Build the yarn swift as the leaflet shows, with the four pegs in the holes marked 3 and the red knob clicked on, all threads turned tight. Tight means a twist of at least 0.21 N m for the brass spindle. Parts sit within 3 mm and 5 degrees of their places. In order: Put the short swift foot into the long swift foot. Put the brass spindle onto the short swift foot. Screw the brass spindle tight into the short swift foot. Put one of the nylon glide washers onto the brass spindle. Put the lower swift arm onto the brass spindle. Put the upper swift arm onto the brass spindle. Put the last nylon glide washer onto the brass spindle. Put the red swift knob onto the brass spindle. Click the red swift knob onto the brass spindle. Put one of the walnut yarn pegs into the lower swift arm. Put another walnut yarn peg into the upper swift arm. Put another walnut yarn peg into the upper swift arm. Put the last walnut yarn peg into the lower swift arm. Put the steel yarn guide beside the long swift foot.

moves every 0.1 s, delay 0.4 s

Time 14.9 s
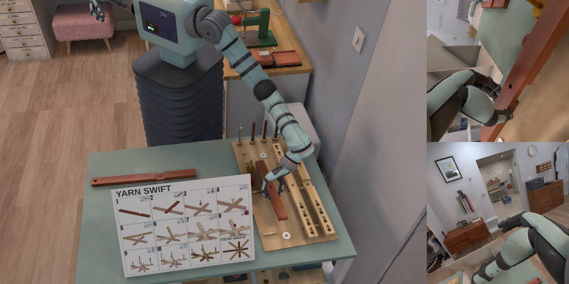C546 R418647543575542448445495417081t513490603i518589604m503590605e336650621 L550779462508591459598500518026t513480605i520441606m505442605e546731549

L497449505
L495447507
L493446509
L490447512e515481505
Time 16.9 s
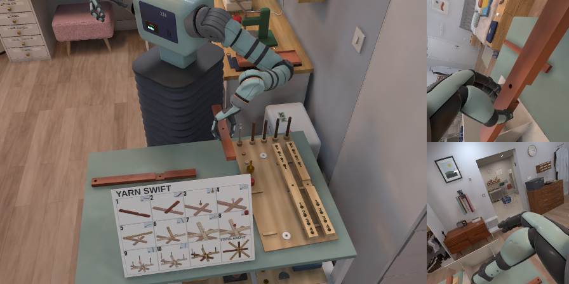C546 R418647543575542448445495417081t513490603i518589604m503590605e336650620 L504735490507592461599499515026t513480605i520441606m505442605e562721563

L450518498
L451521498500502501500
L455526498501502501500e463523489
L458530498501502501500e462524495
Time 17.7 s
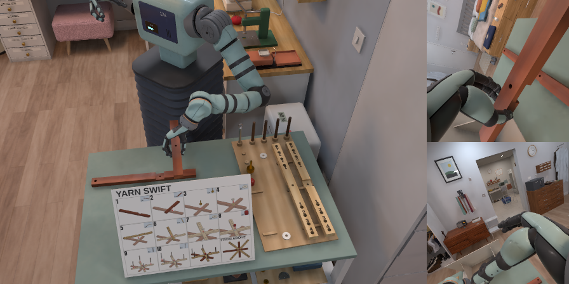C546 R418647543575542448445495417081t513490603i518589604m503590605e336650620 L462754487505593464599499511026t513480605i520441606m505442605e538735544

L493533501e489510510
L498523501
L499511501i498513496m500513496
L500503502
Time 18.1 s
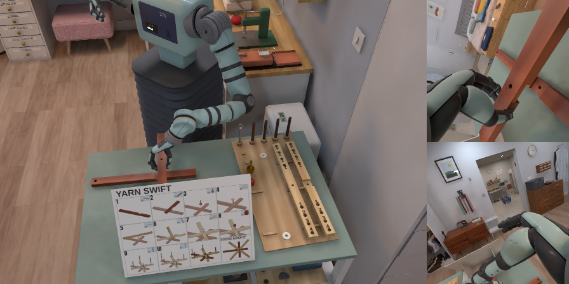C546 R418647543575542448445495417081t513490603i518589604m503590605e336650620 L448772486503594465600500509026t513480605i520441606m505442605e525744547

hold
L500498501
hold
L500500499
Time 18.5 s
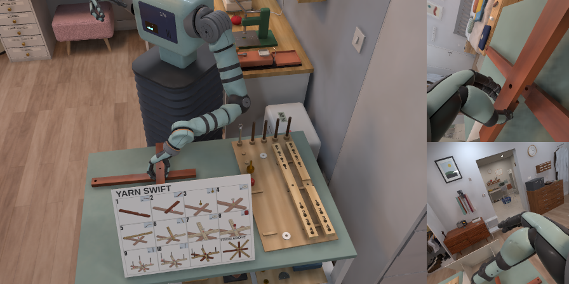C546 R418647543575542448445495417081t513490603i518589604m503590605e336650620 L446783486503594465600500509026t513480605i520441606m505442605e522747550

L501502498501500499500
L501503499
L500503500
L500502501499500500500
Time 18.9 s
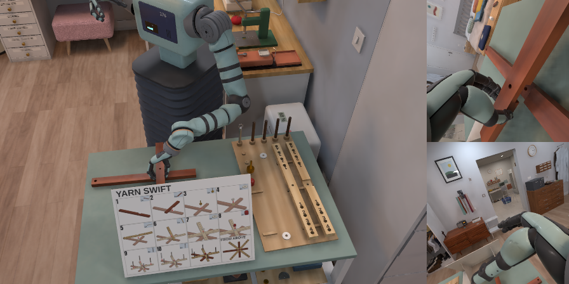C546 R418647543575542448445495417081t513490603i518589604m503590605e336650620 L446783486503594465600500509026t513480605i519441605m505442606e522747550

L500502502
L500503502
L500503501
L500503501
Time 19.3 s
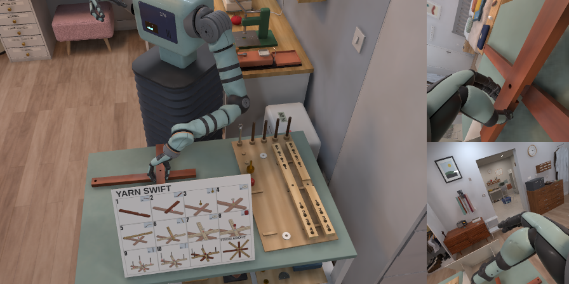C546 R418647543575542448445495417081t513490603i518589604m503590605e336650620 L447785485504594466600499509026t513480605i519441605m505442606e522747549

L500502502
L500501502
L500501501
hold
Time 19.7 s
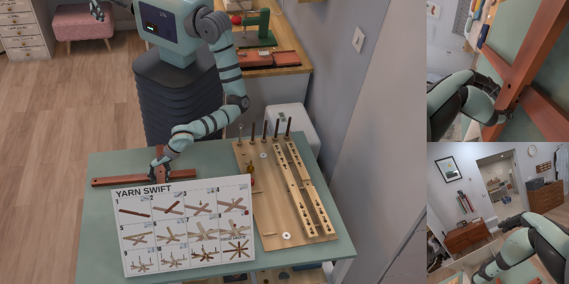C546 R418647543575542448445495417081t513490603i518589604m503590605e336650620 L447787486504594465600499509026t513480604i519441605m505441606e522747550

L500502500
L501502500
L500499501
L500500500
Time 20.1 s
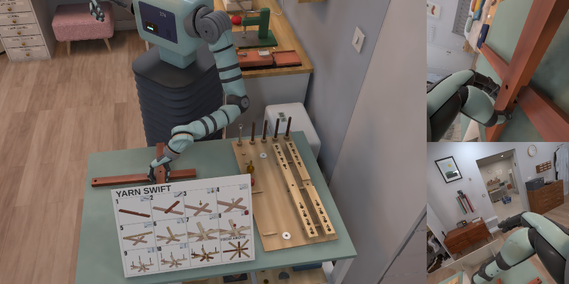C546 R418647544575542448445495417081t513490603i518589604m503590605e336650620 L446788486504594465600499509026t511480604i519441605m506441606e521748550

L500500500
hold
hold
hold
L500497501
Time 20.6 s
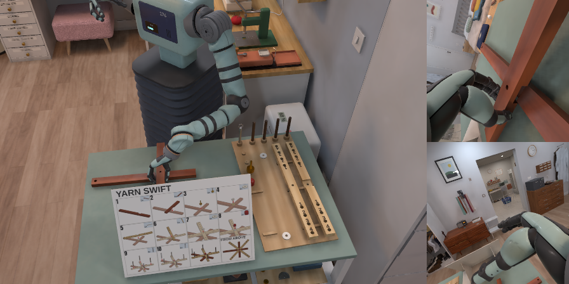C546 R418647543575542448445495417081t513490603i518589604m503590605e336650620 L446788485504594465600499509026t511480604i519441605m506441606e521748550

L499495501
L499493501
L500492501
L501493501500500501500t503475491m499514494
